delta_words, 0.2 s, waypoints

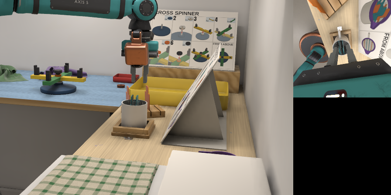R -16 254 1268, 0 100 0, 99 0 -12, 26. Camera 422, 1 24 97, 100 -3 0

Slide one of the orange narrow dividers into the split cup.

R right 12 up 5 away 60 ccw 8
